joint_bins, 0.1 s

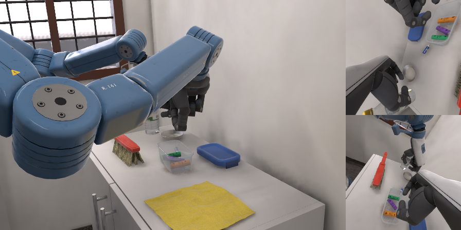R joints 35 47 -32 96 83 -78 -36, 686 -288 114, -13 4 -99, 42 91 -2, 8, tips 24 45 155, 25 88 157, 9 62 105, -14 57 93, -31 57 81. L joints 54 10 -64 88 26 -91 18, 755 -46 93, 0 43 -90, -80 54 26, 12, tips 24 -43 155, 25 -90 156, 9 -62 105, -14 -57 94, -30 -56 85. Torso joints 397. Camera 197 -1049 417, 51 82 -27, 84 -54 -6

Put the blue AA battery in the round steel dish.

126 129 129 131 120 133 142 15 128 128 128 128 128 128 128 128 128 128 128 129 128 128 128 128 128 128 128 128 128 128 21 128 128 128 128 128 128 128 128 128 128 128 128 128 128 128 128
